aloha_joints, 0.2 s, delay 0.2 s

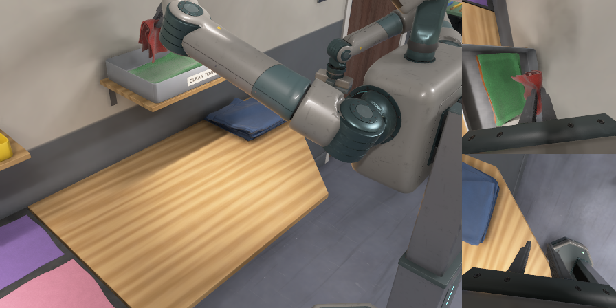R joints 101 65 -120 128 -103 69 -37, 470 -346 172, 8 1 -100, -98 -21 -8, 42. L joints 113 19 -96 71 74 -72 -33, 868 101 547, 70 1 -72, 72 0 70, 11. Torso joints 807. Base. Camera -299 1010 1015, 56 -61 -56, -73 -68 0
[1.965, 0.326, -1.679, 1.240, 1.288, -1.248, -0.584, 0.09, 1.764, 1.140, -2.100, 2.240, -1.802, 1.198, -0.651, 0.33, 0.807, 0.000, 0.000, 0.000]

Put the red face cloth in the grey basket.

[1.914, 0.294, -1.685, 1.152, 1.222, -1.167, -0.607, 0.07, 1.764, 1.141, -2.100, 2.242, -1.803, 1.199, -0.650, 0.33, 0.807, 0.000, 0.000, 0.000]
